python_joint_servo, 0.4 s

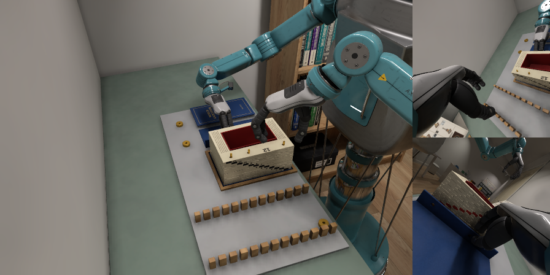R joints 43 31 -41 71 107 -70 -81, 489 -121 51, 1 43 -90, 2 90 43, 17, tips 15 31 124, 24 63 125, 6 63 125. L joints 81 57 -52 115 76 -84 28, 482 229 311, 0 -1 -100, -90 43 0, 55, tips 15 -12 125, 24 -81 126, 6 -82 126. Torso joints 359. Base. Camera 756 698 748, -18 -75 -64, -96 28 -5
right.servo_j([0.753, 0.545, -0.713, 1.241, 1.860, -1.214, -1.411])
right.gripper.move(0.017)
right.move_thumb(0.015, 0.031, 0.124)
right.move_index(0.024, 0.063, 0.125)
right.move_middle(0.006, 0.063, 0.125)
left.servo_j([1.406, 0.992, -0.908, 2.011, 1.321, -1.464, 0.486])
left.gripper.move(0.055)
left.move_thumb(0.015, -0.012, 0.125)
left.move_index(0.024, -0.081, 0.126)
left.move_middle(0.006, -0.082, 0.126)
torso.move(0.359)
base.move(0.000, 0.000, 0.000)

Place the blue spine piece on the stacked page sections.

right.servo_j([0.745, 0.531, -0.713, 1.209, 1.856, -1.213, -1.442])
right.gripper.move(0.018)
right.move_thumb(0.015, 0.030, 0.124)
right.move_index(0.024, 0.062, 0.125)
left.gripper.move(0.048)
left.move_thumb(0.014, -0.014, 0.124)
left.move_index(0.024, -0.080, 0.125)
left.move_middle(0.006, -0.079, 0.125)
